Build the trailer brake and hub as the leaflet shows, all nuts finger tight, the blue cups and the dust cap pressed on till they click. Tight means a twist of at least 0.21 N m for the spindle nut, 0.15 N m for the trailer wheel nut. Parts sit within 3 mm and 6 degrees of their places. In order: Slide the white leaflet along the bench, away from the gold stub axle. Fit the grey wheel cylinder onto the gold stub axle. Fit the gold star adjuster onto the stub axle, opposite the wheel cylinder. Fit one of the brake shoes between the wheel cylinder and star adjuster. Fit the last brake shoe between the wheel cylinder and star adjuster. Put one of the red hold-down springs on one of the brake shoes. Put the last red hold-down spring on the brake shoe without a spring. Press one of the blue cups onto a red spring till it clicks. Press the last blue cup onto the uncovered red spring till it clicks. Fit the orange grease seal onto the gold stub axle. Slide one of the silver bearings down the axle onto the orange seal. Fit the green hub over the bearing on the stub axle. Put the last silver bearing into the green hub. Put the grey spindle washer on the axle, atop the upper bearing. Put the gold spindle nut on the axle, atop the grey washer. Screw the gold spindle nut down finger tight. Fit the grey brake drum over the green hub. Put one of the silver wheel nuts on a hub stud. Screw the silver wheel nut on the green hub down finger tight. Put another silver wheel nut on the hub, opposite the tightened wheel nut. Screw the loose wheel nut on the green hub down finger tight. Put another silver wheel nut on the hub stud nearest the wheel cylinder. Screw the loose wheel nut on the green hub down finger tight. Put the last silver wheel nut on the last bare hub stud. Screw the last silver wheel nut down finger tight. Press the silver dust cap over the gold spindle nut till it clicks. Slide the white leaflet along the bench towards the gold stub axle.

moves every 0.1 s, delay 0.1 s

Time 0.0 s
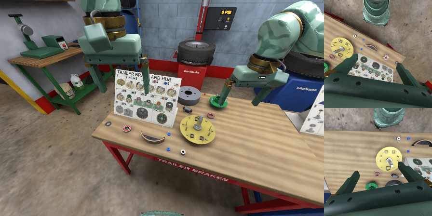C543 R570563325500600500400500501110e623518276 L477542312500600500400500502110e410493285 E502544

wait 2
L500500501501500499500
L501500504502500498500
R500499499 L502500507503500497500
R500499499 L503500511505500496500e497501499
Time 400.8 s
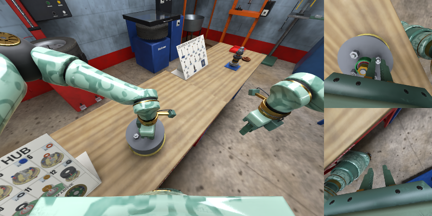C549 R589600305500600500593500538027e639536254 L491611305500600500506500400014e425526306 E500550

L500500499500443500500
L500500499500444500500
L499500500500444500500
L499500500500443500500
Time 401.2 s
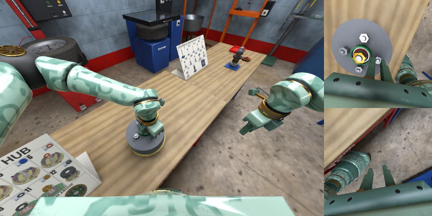C549 R589599305500600500593500538027e639536254 L491611305500600500578500437014e423532306 E500550

L500500499500443500500
L500500499501443500500
L500500500501443500500
L500500499500443500500e495515498
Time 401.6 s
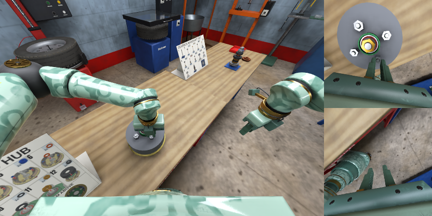C549 R589600305500600500593500538027e639536254 L491611305500600500599500516014e420539305 E500550

L500500499500443500500
L500500499500443500500
L500500499500443500500
L500500499500443500500
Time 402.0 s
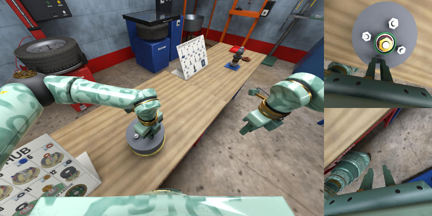C549 R589599305500600500593500538027e639536254 L491611305500600500554500584014e419546304 E500550

L500500499500444500500
L500501500500447500500
L500506500500466500500
L500510499500491500500
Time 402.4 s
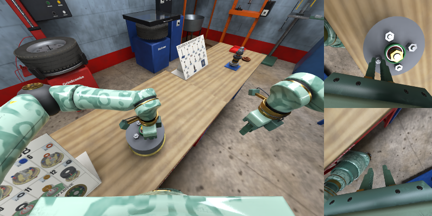C549 R589599305500600500593500538027e639536254 L491611305500600500485500599014e418554302 E500550

L500508499501522500500
L500506500500545500500e502484505
L500506500499556501500
L500506500500558500500
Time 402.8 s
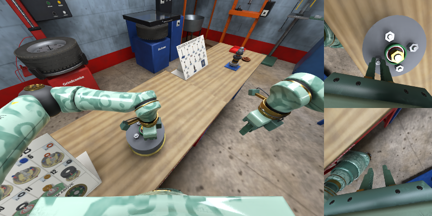C549 R589599306500600500593500538027e639536255 L491613305500600500496500600014e419552303 E500550

L500506500500559500500
L500506500500559500500
L500506500500559500500
L500506500500558500500
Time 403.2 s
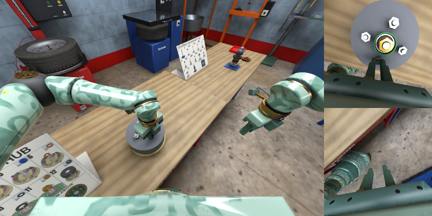C549 R589599305500600500593500538027e639536254 L491613305500600500571500570014e420544305 E500550

L500506500500558501500
L500506500500559501500
L500506500500559500500
L501506500500558500500
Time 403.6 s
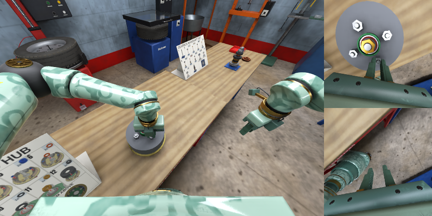C549 R589599305500600500593500538027e639536254 L491613305500600500600500504014e422537306 E500550

L501506500500558500500
L501506500500559500500
L501506500500559500500
L501506499500558501500
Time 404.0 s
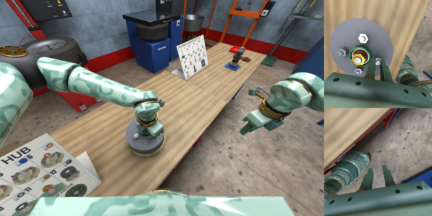C549 R589599305500600500593500538027e639536254 L491613305500600500562500422014e424531306 E500550

L501506499500558500500
L500506499500558500500
L500506499500559500500
L500507499500559500500
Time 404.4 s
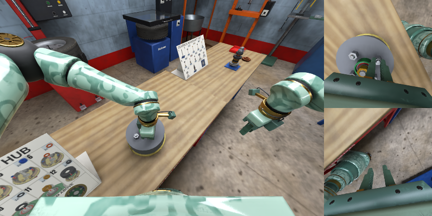C549 R589599305500600500593500538027e639536254 L491613305500600500484500401014e427525306 E500550

L500507499500558500500
L500507499500558500500
L500507499500558500500
L500507499500559500500
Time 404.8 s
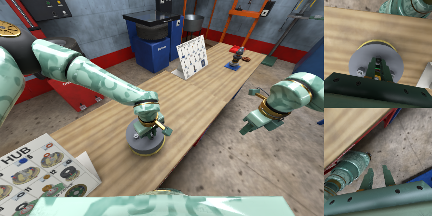C549 R589599305500600500593500538027e639536254 L491613305500600500422500438014e430520306 E500550

L499507499500559500500
L499507499500558500500
L499507499500558500500
L499507499500558500500
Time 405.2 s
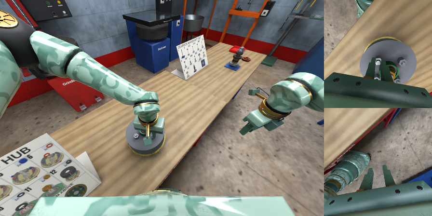C549 R589599305500600500593500538027e639536254 L491613305500600500401500517015e432516305 E500550

L499507499500558500500
L499507500500555501500
L499507500500535501500
L499507500499514500500
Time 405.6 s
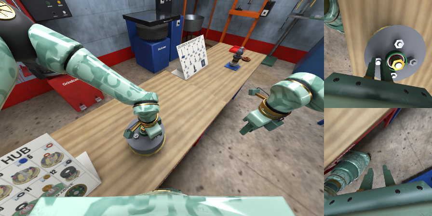C549 R589599305500600500593500538027e639536254 L491613305500600500454500589015e435512305 E500550

hold
hold
L499500500
L499494500500497500500
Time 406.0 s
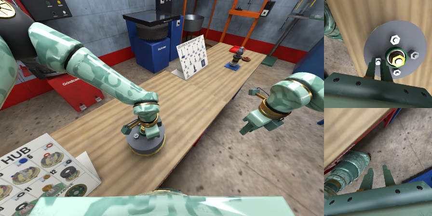C549 R589599305500600500593500538027e639535254 L491613305500600500465500594015e435512305 E500550

L500493500500476500500
L500496499500453500500
L501499499500442499500
L500500500500440499500
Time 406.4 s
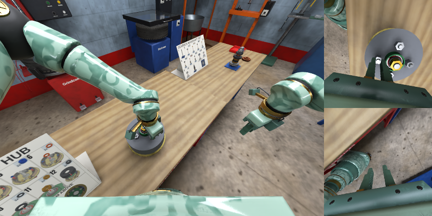C549 R589599305500600500593500538027e639535254 L491611305500600500427500569014e434512304 E500550

L500500500500440500500e498504501
L500500499500440500500
L501499500500440500500
L500500500500440500500
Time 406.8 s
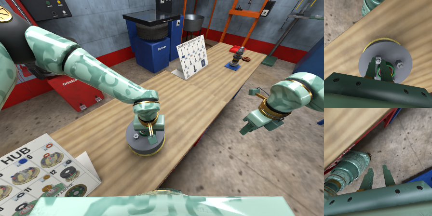C549 R589599305500600500593500538027e639535254 L491612305500600500401500488014e432514305 E500550

L500500500500440499500
L500500500500439499500
L500500500500439500500
L499500500500440500500
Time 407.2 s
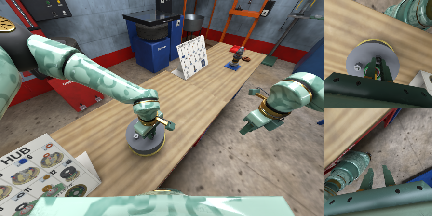C549 R589599305500600500593500538027e639535254 L491611305500600500447500415014e429519305 E500550

L499500500500440500500
L499500500501440500500
L500500500501440500500
L500500499500440500500
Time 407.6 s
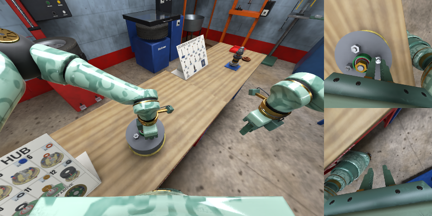C549 R589599305500600500593500538027e639535254 L491611305500600500522500402014e426524306 E500550

L500500499500440500500e494511500
L499500500500440500500
L499500500500440500500
L500500499500439500500
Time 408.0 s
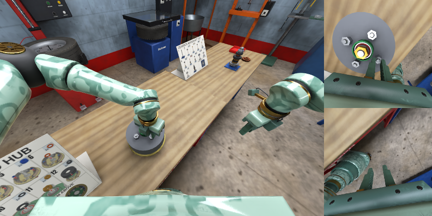C549 R589600306500600500593500538027e639536254 L491612305500600500589500455014e424530306 E500550

L500499499501439500500
L500500499501440500500
L500500499500440500500e496513500
L500500499500440500500
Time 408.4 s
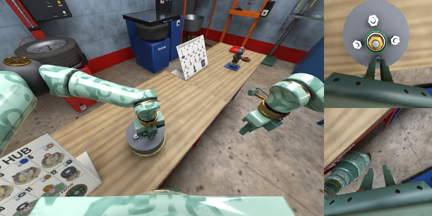C549 R589600306500600500593500538027e639536254 L491612305500600500586500550014e421537305 E500550

L500500499500440500500
L500499500500440500500
L500500499500440500500
L500501499500444500500
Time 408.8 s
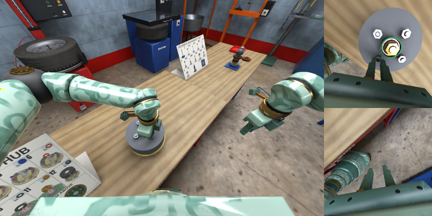C549 R589599305500600500593500538027e639535254 L491611305500600500516500599014e420542305 E500550

L500507499500465500500
L500512500500491500500
L500510500500522500500
L500506500500547500500
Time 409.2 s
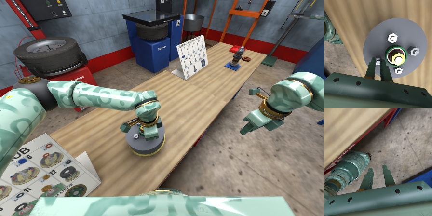C549 R589599305500600500593500538027e639535254 L491613305500600499475501597014e419549304 E500550

L500506500500559500500
L500506500500562500500
L500506500500562500500e506481503
L500506500500562500500
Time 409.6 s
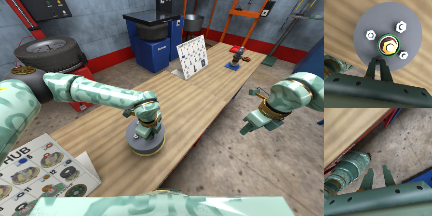C549 R589599305500600500593500538027e639535254 L491613305500600500558500582014e420542305 E500550

L500506500500562501500
L500506500500562501500
L500506500500561500500
L500506500500561500500
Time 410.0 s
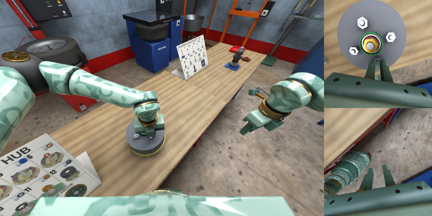C549 R589599305500600500593500538027e639536254 L491613305500600500598500518014e423534306 E500550

L501506500500562500500
L501506500500562501500
L501506499500562501500
L500507499500562500500
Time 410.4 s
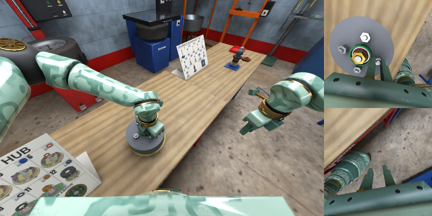C549 R589599305500600500593500538027e640536254 L491613305500600500569500427014e425528306 E500550

L500507499500561500500
L500507499500561500500
L500507499500562501500
L500507499500562501500
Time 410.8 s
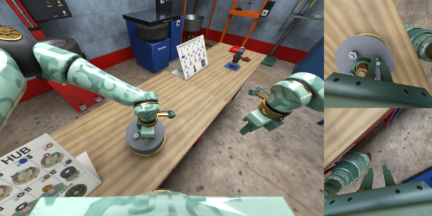C549 R589599305500600500593500538027e639536254 L491613305500600500487500401014e428522306 E500550

L500507499500562500500
L500507499500561500500
L500507499500561500500
L499507499500562501500
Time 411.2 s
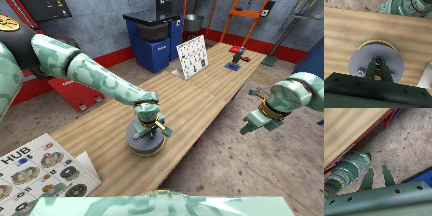C549 R589599305500600500593500538027e639536254 L491613305500600500415500447014e431518306 E500550

L499507499500562500500
L499507499500561500500
L499507499500561500500
L499507499500562500500
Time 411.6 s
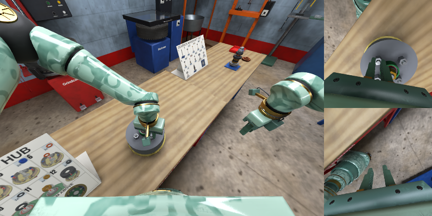C549 R589599305500600500593500538027e639536254 L491614305500600500405500532015e434514305 E500550

L499507500500562500500
L499507500500558501500
L499507500500537500500
hold
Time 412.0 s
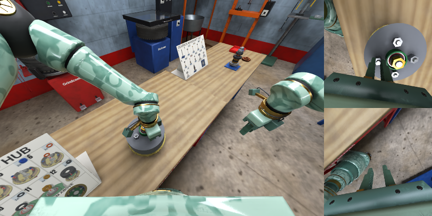C549 R589599305500600500593500538027e639536254 L491614305500600500460500592015e437511305 E500550

L499507500499503500500
hold
hold
L500499500
L500493500500497500500
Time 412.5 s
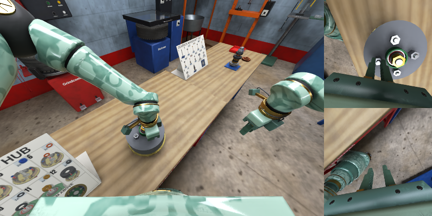C549 R589599305500600500593500538027e639536254 L491614305500600500465500594015e437511304 E500550

L500492500500476500500
L500495499500454500500
L500499500500443499500e498501500
L500500501500441499500
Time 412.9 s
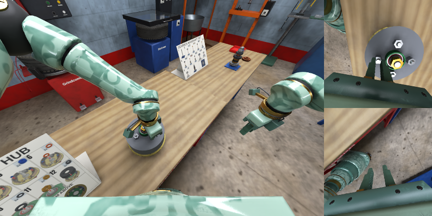C549 R589599305500600500593500538027e639535254 L491611304500600500436500576014e436510304 E500550

L500500500500441500500
L500499499500441500500
L500499499500440500500
L500500500500440500500
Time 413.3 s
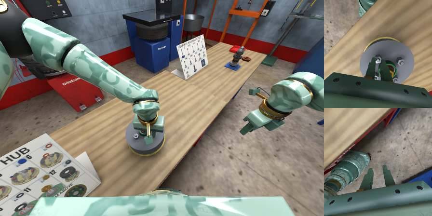C549 R589599305500600500593500538027e639535254 L491611305500600500401500511014e434511304 E500550

L500501501500441500500
L500500500500441499500
L500500500500441499500
L499500500500440500500
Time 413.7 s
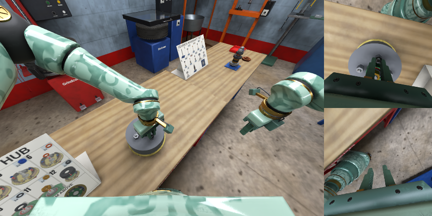C549 R589599305500600500593500538027e639535254 L491611305500600500428500431014e432514305 E500550

L500500500500440500500
L500500500500441500500
L500499500500441500500
L499500500501441500500
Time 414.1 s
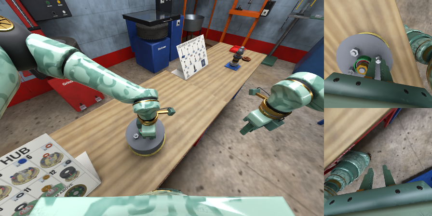C549 R589599305500600500593500538027e639535254 L491611305500600499517499402014e429519305 E500550

L500500499501441500500e496509501
L500500499500440500500
L500499499500440500500
L499500500500441500500
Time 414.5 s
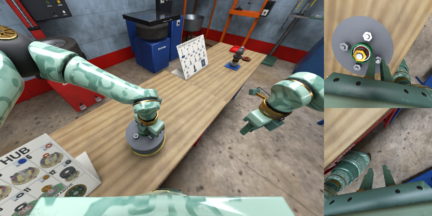C549 R589599305500600500593500538027e639535254 L491611305500600500581500441014e426523306 E500550

L499500500500441500500
L500500499500441500500e495511500
L500500499500441500500
L500500499500441500500
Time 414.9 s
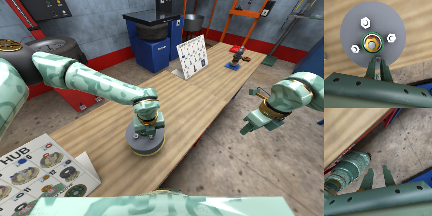C549 R589599305500600500593500538027e639535254 L491611305500600500597500524014e424529306 E500550

L500500499500440500500
L500500499500440500500
L500500499500441500500
L500501499500445500500e497514499
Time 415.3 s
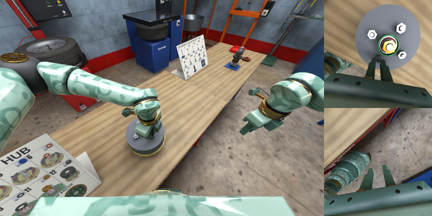C549 R589599305500600500593500538027e639535254 L491611305500600500544500590014e421536305 E500550

L500507499500465500500
L500513500501491500500
L500511500500522500500
L500506500500546500500
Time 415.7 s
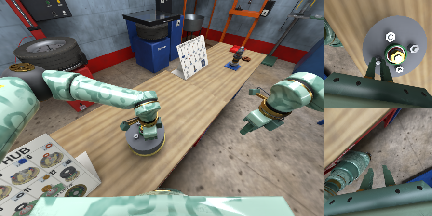C549 R589599305500600500593500538027e639535254 L491613305500600500483500598014e421541305 E500550

L499506500500558500500
L499506500500561500500
L500506500500561501500
L500506500500561501500e510484502
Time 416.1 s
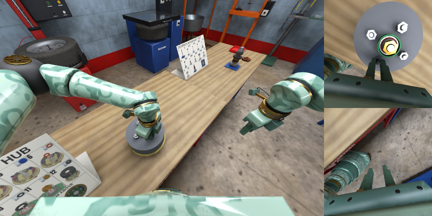C549 R589599305500600500593500538027e639536254 L491613305501600500545500589014e422535306 E500550

L500506500500561500500e509484501
L500506500500561500500
L500506501500561500500
L500506501500561501500
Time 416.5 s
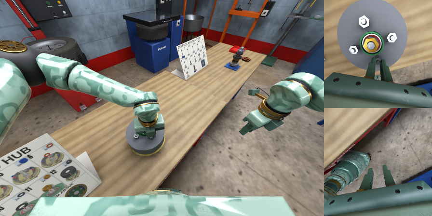C549 R589599306500600500593500538027e639536254 L491614305500600500597500522014e425528306 E500550

L500506500500561501500
L500506500500561500500
L500506500500560500500
L500506500500560500500
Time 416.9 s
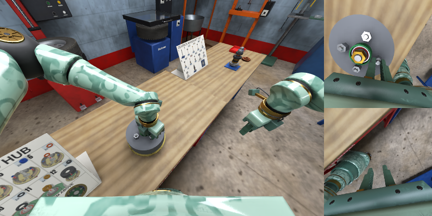C549 R589599306500600500593500538027e639536254 L491614305500600500572500431014e428523306 E500550

L501507500500561500500
L501507500500561500500
L501507500500561500500
L500507500500561500500
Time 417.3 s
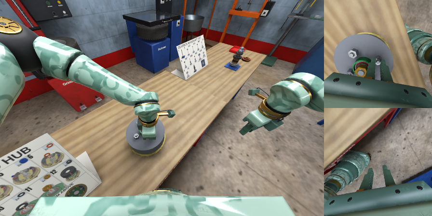C549 R589599306500600500593500538027e640536255 L491614305500600500494500400014e431519306 E500550

L500507499500561500500e510491499
L500507499500560500500
L500507499500561500500
L500507499500561500500
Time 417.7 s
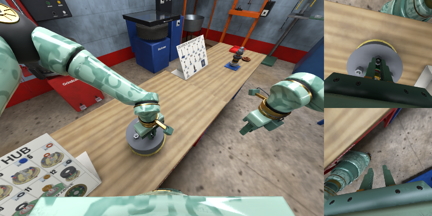C549 R589599305500600500593500538027e639536254 L491614305500600500427500432014e435514305 E500550

L500507499500561500500
L500507499499560500500
L500507499499561500500
L500507499500561500500
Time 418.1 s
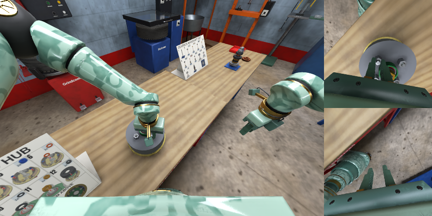C549 R589599305500600500593500538027e639536254 L491614305500600501401500512014e437511305 E500550

L499507499500561500500
L499507499499557500500
L499507499499536500500
L500507499500514500500
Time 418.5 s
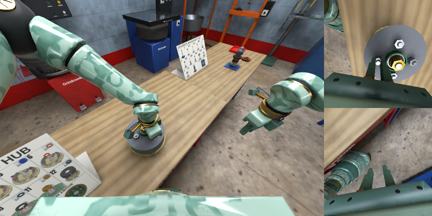C549 R589599305500600500593500538027e639536254 L491614305500600500446500584014e438509304 E500550

hold
hold
L500498499
L500492500499497500514
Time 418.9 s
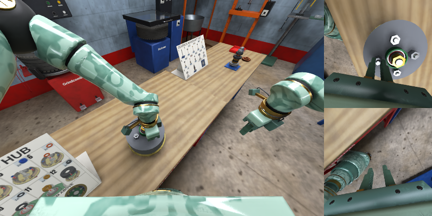C549 R589599305500600500593500538027e639536254 L491614305500600501464500593014e439509304 E500550

L500491500500476500500
L500495499500454500500
L500498499500443500500
L500500501500440500500e499503501
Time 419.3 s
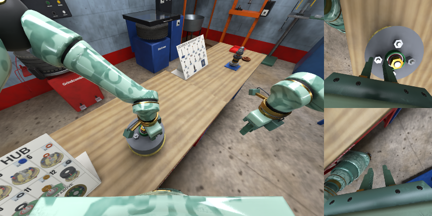C549 R589599305500600500593500538027e639535254 L491611305500600500436500576028e438508303 E500550

L500500501500440500500
L500500500500441499500
L500500499500441499500
L500500499500440500500e498503501
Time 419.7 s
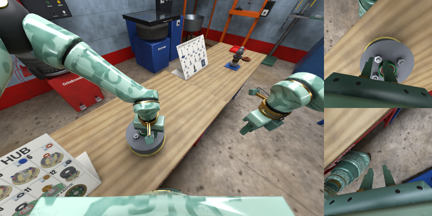C549 R589599305500600500593500538027e639535254 L491611305500600500401500510028e436509304 E500550

L500500500500440500500
L500501500500444500500
L500509500500465500500
L500516500500487500500
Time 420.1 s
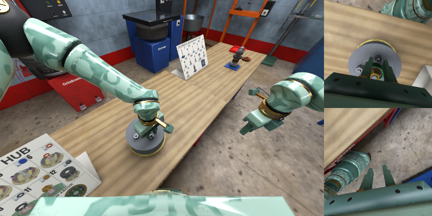C549 R589599305500600500593500538027e639535254 L491612305500600500435499424028e435511304 E500550

L500512500
L500505499501500499472
hold
hold
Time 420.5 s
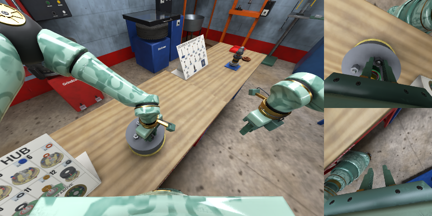C549 R589599305500600500593500538027e639535254 L491616305500600500445500417020e436515305 E500550

hold
L500500500500502500500
L500500500500512500500
L500500500500523500500
